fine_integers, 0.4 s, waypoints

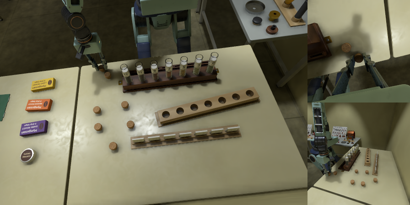R 289 -342 39, 0 0 -100, -1 -100 0, 31. Base. Camera 868 -79 728, -44 -3 -90, 10 99 -8
28908,-34227,3925,-31382,151,24,3051,0,0,0

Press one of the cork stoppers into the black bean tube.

34753,-27138,15234,-31387,148,24,0,0,5,0
